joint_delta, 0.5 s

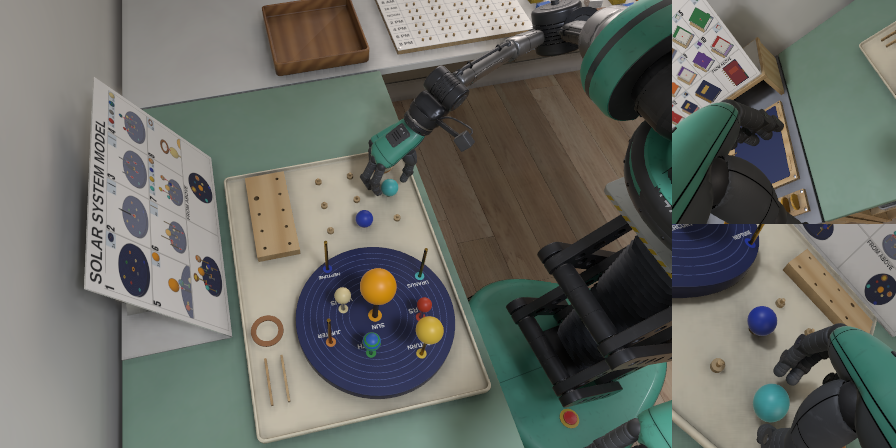R joints -22 55 22 133 45 -65 22, 408 -331 47, -1 0 -100, 100 8 0, 45, tips 15 16 124, 23 77 125, 6 77 126, -10 40 66, -21 40 59. L joints 72 75 -25 136 81 -100 52, 404 252 320, 0 0 -100, -100 -1 0, 96, tips 15 12 123, 21 -106 124, 4 -106 125, -12 -107 122, -28 -104 102. Torso joints 202. Base. Camera 717 257 911, -17 -52 -84, -94 34 -2

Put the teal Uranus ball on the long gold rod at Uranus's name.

R498494484492484516499482t500508500i500490500m500488500r500500500l500499499
